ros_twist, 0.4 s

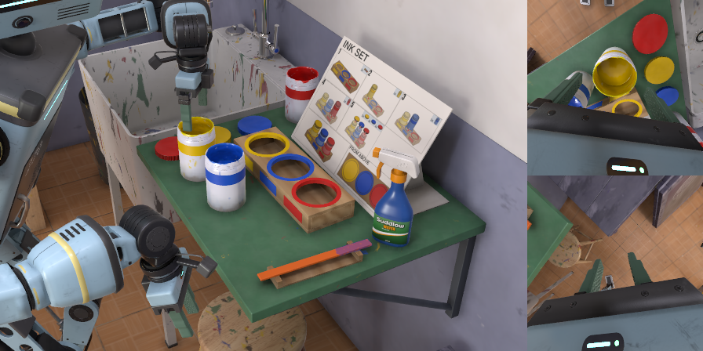R 474 -388 932, 26 0 -97, -5 -100 -1, 45. L 419 179 1020, -1 1 -100, 18 98 0, 110. Base. Camera 649 -1237 1854, -4 81 -58, 100 5 0

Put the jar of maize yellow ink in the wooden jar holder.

right_twist: {linear: {x: 0.000, y: 0.000, z: 0.000}, angular: {x: 0.00, y: 0.00, z: 0.00}}
right_gripper: {position: 0.045}
left_twist: {linear: {x: 0.003, y: 0.001, z: -0.093}, angular: {x: 0.00, y: 0.00, z: 0.00}}
left_gripper: {position: 0.110}
cmd_vel: {linear: {x: 0.000, y: 0.000}, angular: {z: 0.000}}
